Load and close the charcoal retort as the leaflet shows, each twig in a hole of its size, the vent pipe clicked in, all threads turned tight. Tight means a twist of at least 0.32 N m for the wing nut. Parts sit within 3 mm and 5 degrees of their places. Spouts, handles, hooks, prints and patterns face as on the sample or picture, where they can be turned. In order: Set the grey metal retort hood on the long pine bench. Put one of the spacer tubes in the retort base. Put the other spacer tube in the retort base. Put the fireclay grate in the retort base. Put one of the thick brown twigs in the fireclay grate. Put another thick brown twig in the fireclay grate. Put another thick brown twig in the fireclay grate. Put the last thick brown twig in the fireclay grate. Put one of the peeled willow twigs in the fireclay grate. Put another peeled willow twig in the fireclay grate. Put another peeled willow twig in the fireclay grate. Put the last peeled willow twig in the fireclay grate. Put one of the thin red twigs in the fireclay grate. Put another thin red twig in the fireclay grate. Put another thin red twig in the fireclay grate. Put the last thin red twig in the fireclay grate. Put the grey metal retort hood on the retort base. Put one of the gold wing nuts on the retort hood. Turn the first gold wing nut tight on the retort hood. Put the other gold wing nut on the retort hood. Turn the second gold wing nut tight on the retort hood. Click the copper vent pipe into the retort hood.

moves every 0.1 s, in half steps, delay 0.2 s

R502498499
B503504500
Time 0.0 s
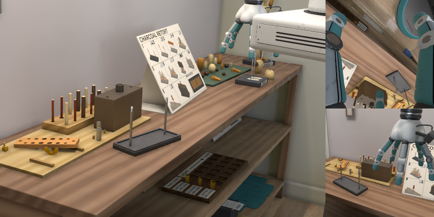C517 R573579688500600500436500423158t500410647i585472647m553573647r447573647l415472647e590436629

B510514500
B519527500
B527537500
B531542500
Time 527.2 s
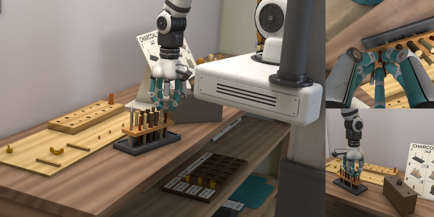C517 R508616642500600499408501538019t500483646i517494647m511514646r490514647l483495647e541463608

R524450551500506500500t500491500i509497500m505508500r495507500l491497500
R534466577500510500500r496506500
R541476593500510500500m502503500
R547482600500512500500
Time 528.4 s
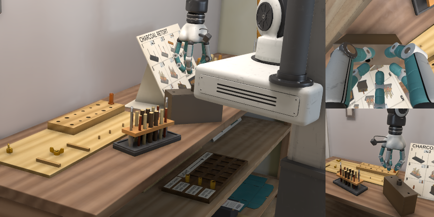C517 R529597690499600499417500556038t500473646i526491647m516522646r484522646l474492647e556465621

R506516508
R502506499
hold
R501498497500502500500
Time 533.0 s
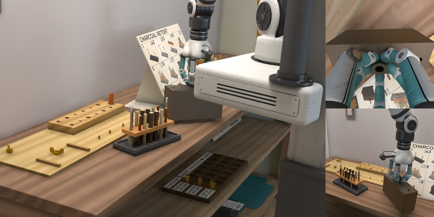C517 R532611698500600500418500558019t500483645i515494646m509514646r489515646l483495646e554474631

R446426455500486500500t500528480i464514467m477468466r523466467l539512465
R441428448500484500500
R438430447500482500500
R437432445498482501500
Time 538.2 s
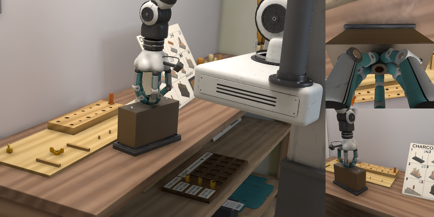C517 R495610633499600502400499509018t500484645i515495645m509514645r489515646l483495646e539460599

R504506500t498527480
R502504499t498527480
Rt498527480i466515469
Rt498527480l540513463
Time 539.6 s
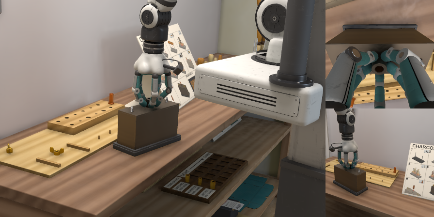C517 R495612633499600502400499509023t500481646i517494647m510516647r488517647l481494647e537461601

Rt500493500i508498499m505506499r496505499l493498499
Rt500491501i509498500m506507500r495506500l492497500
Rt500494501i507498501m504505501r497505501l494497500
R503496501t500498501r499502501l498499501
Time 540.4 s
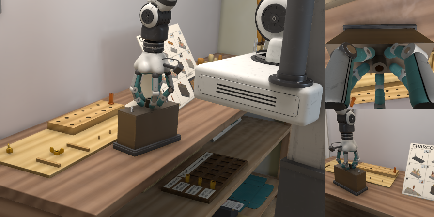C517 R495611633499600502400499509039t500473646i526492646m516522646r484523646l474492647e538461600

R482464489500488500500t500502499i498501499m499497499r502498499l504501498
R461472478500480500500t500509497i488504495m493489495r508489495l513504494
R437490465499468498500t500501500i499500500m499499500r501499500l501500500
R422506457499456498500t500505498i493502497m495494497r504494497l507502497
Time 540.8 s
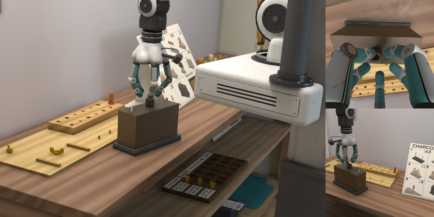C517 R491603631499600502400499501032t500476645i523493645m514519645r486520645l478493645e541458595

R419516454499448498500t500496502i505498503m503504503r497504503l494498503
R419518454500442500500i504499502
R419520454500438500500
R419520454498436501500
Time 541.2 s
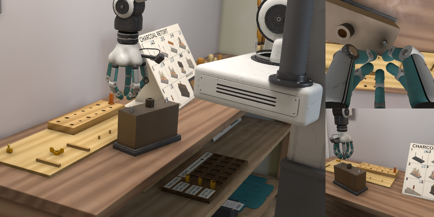C517 R475605622500600502405501469028t500477645i521493645m512517645r487518645l480493645e534461594

R419520454498436501500
R420520456498436501500
R422522455498436501500
R420524456498440501500
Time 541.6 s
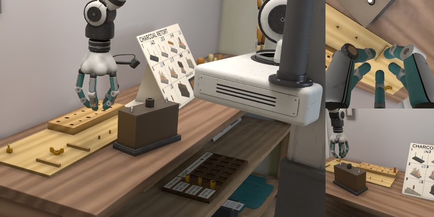C517 R457610612500600501430501428034t500475647i524492646m515520647r486520647l476492646e521468591

R424534456500444500500
R431546461500450500500
R452554472498460501500
R473554484499470503500
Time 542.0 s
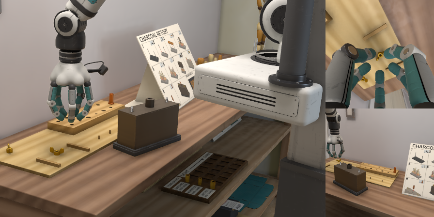C517 R439617602500600501468501405034t500475647i524492646m515520647r485520647l476492646e509478588

R488542493499482503500
R498526496499490503500
R502510499
hold
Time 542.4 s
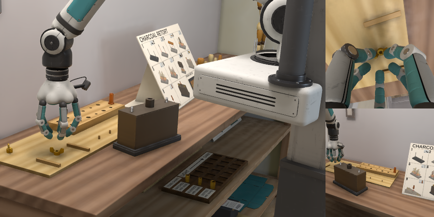C517 R433628599500600500487500401034t500475647i524492646m515520647r485520647l476492646e501488587

hold
R504508503
R504520503501502497500
R503536501
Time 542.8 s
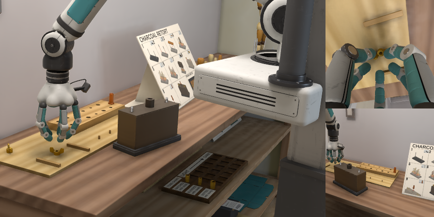C517 R433629599499600500488500401034t500475647i524492646m515520647r485520647l476492646e501489587

R502546499
R503540501
R503524501
hold
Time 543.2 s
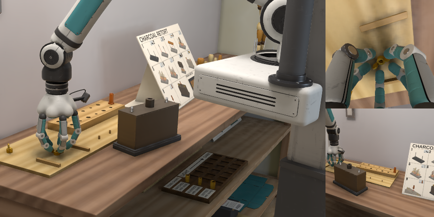C517 R433637599501600500487500401034t500475647i524492646m515520647r485520647l476492646e497495587

hold
R503500501
Rt500504500i498501500m498497500r502497500l503501500
Rt500505500i496501500m497496500r503496500l504502500
Rt500505500m496496500r503495500l505502500
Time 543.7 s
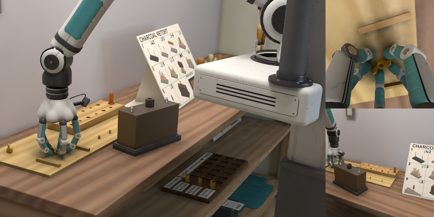C517 R433639599501600500487500401034t500475647i524492646m515520647r486520647l476492646e496497588

Rt500505500i496501500m496495499r503495499l505502500
Rt500505500i496501500m496495500r504494499l505501500
Rt500505500i496501500r504494499l505501500
Rt500505500i496502500m497496500l505502500
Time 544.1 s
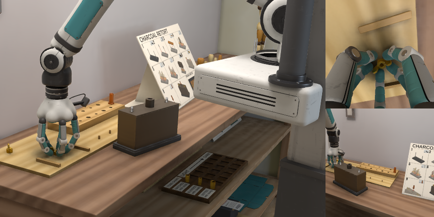C517 R433639599500600500488500401025t500481647i520493646m512516647r488518647l480494647e496497587

Rt500505500i496502500m499499499r500499500l505502500
Rt500505500i495502500m500499499r500500499l506503499
Rt500505500i495502500l507503499
Rt500500499i494502499l507503499
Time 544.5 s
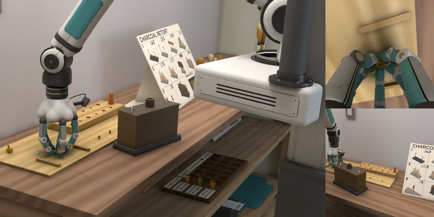C517 R433639599500600500487500401016t500487647i517494647m510514648r490514647l484494648e496497588

Ri494503499l507503499
Rt500499499i494503499l503501498
Ri494503499
Rt500505498i492503495m495493496r504494497l511504494
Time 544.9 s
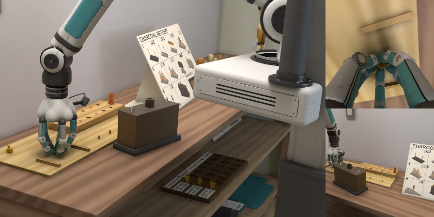C517 R433639600500600500487500401017t500488647i512495648m511515648r489516647l487496649e496497588

Rt500509495i486505490m491487491r508488492l518506490
Rt500513493i482507486m488483488r512484489l523508486
hold
Ri482505488m488485489
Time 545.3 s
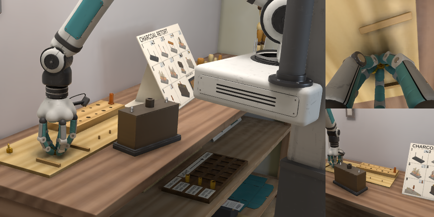C517 R433639600500600500487500401014t500490646i511497647m510514647r489515647l488496648e496497588

hold
hold
R505490497
R507476501
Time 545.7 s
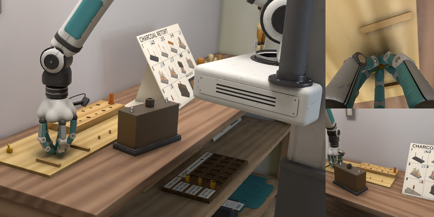C517 R433639600500600500487500401013t500491645i511497647m510513646r489514646l489496648e496497588

R511458510500498500500
R521448526500494500500
R538444548500490500500
R552444569500486500500
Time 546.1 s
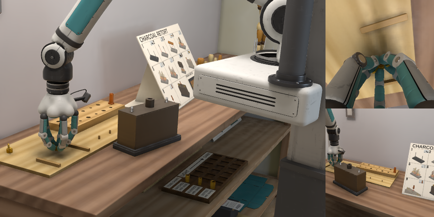C517 R434635600501600500488501401013t500491645i511497647m510513646r489514646l489496648e498493588

R561448578500484500500t500510493i482504488r512487490l520509486
R564454580500482500500
R568458579500480500500
R572458574500478500500
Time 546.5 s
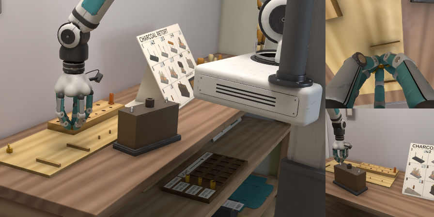C517 R444623614500600500498500400013t500491645i511497647m510513646r489514646l489496648e507483594

R579456569499478498500
R583456565501478497500
R587458559502478499500i482503489m487486490l521509486
R592458550500478500500
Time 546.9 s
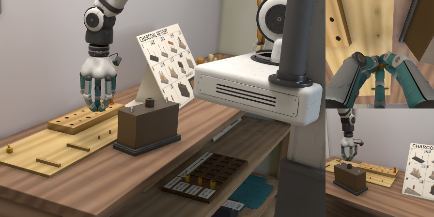C517 R459614630500600500514500401013t500491645i511497647m510513646r490514646l489496648e519474601

R596458541500478500500
R598460536502480499500t500510494
R601462532501482497500m486486489
R601466528499482498500
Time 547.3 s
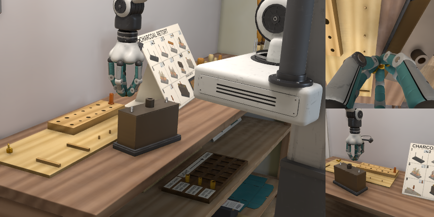C517 R479605641500600500530500405013t500491645i511497647m510513647r490514646l489496648e533465603

R593476525500486500500
R581488522502490499500
R553504515501494497500l521509485
R528514507499496498500i483505489
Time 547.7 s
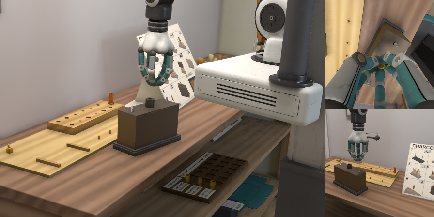C517 R500598647499600500542500409013t500491645i511497647m510513647r490514646l490496648e546458601

R510512502
Rl521508485
hold
hold
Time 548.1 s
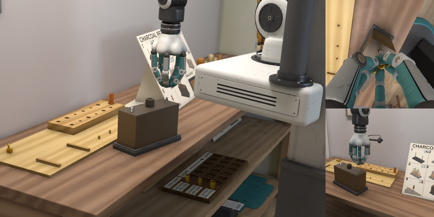C517 R507600650500600500545500411013t500491645i511497647m510513647r490514646l490496648e549457602

R502506499r512487491
R502518499
R502526499
R502528499
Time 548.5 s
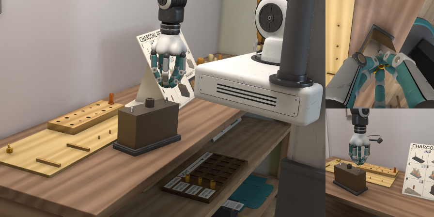C517 R507601650500600500545500411013t500491645i511497647m510513647r490515646l489497648e548458602

R502524499
R504520498
R502514499r511486490
R502512499
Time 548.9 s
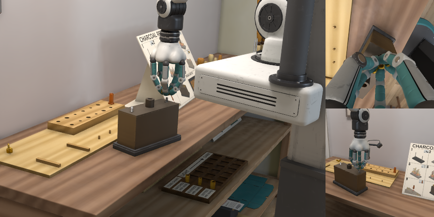C517 R507607649501600500545500411013t500491645i511497647m510513647r490515647l489497648e545460606

R503512501
R503510501
R502506499l522508485
Ri482506487
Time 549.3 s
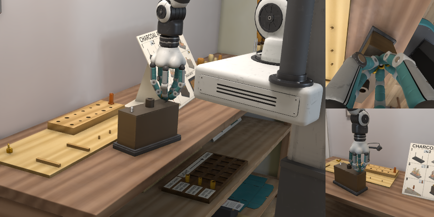C517 R507610649500600500545500411013t500491645i511497647m510513647r490515647l489497648e543462608

Ri482507488
hold
R503502501500508500500
R504502500500544500500
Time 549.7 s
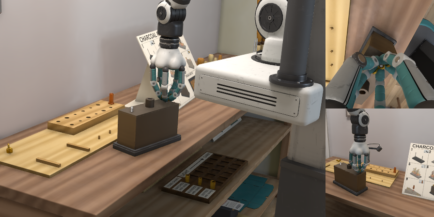C517 R507611649500600500545500411013t500492645i510497646m510513647r490515647l489497647e543462608

R506502499500584500500
R506502499500602500500i483506488m484487488
R508502498500606500500i483507488m482488488l521507486
R507502497500608500500i482506488r510485490
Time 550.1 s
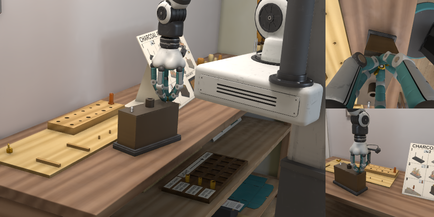C517 R508611650500600500505500400013t500492644i510496646m512512647r491515647l490497647e543462608

R506502495500608500500m482489488l521506486
R505502496500606500500
R505502496500606500500m482489488
R502502495500608500500
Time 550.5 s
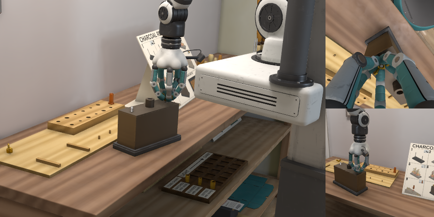C517 R509611649500600500433500426013t500492644i510497646m512512647r490515646l490497647e544462608

R502502495500608500500
R500500496500608500500l522506485
R500500496500606500500m481489488
R498502496500606500500
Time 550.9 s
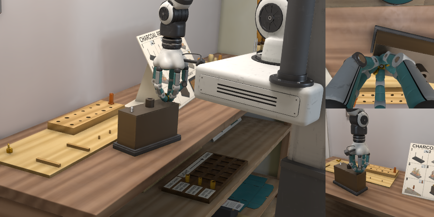C517 R509611648501600500400501506013t500492645i510496647m511512647r490515646l490497647e544462608

R498502496500608500500r511486490
R497500499501608502500l522506485
R497502499501606502500
R496502500500606500500
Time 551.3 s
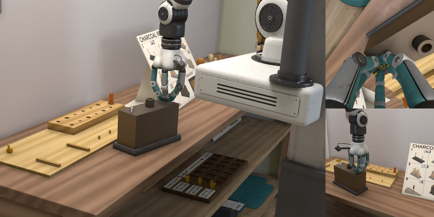C517 R509611647500600500434500575013t500492645i510497646m511513647r490515646l490497647e544461607

R496500502498608501500
R496500502501608502500
R497502504501608502500m481489489r512486490l522506485
R497502504500606500500
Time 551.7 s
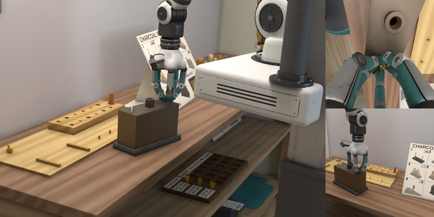C517 R508611647500600499497501600013t500492645i510497646m511513647r490515646l490496648e543462607

R498500505500606500500
R500502504501608502500r512487490
R501502506501608502500m482489488
R503502505500606500500
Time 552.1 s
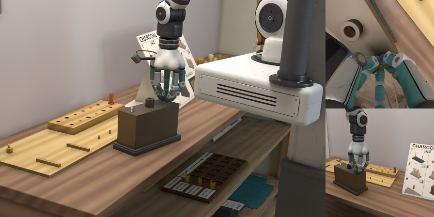C517 R507611647500600500569500572013t500492645i510497646m510513647r490515647l490496648e543462608

R503502505500606500500
R504502505500608500500
R504502505500608500500
R506502504500606500500
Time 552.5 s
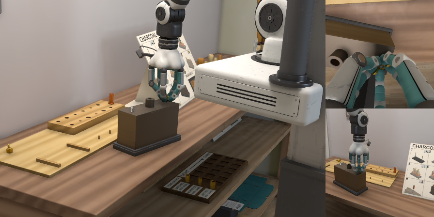C517 R506611648500600500600500502013t500492645i510497646m510513647r490515647l490496648e543462608

R505500502500580500500
R504500500500538500500
hold
hold
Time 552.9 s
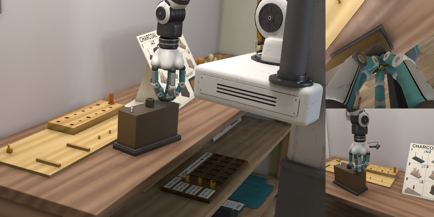C517 R507611649500600500581500441013t500492644i510497646m510513647r490515647l490496648e543462608

Rt500506496i487504492m489490492r509490493l516505490
Rt500502499i496501498m496498498r503497498l505501497
Rt500499500i501500500m500501500r500501500l499500500
hold
Rt500499500m500501500r499500500
Ri500500499r499500500l500500499
Rt500497499i503499499m501503499r498502499l497499499
Rt500493500i507498499m503505499r497505499l493497498
Rt500492501i507498500r498504500l493498499
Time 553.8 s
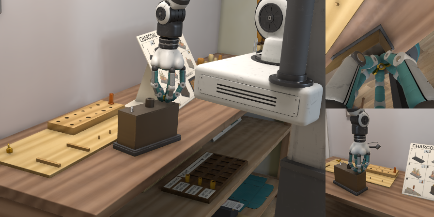C517 R507611649500600500580500440017t500490645i512496647m512515647r488517647l487496648e543462608

Rt500494502i507498500m501502500r499502500l495498500
Ri503499500m499499500r500499500
Rt500498501m498498500r501498500
Ri499500500m498497500r502497500
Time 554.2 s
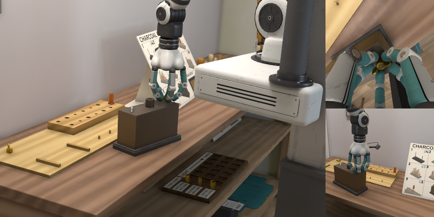C517 R507611649500600500580500440028t500482646i519494646m514519646r486520646l481494646e543462608

Rl501500500
Ri499500501r502498500
R502494499500498500500
R502472499500490500500
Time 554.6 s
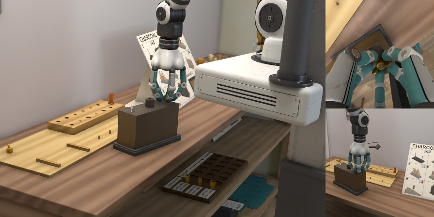C517 R507611649500600500580500440026t500480647i519494646m512517647r487518646l481493647e543462608

R502456499501480502500r500499500
R502466499501470502500
R502486499500458500500
R499498498500432500500
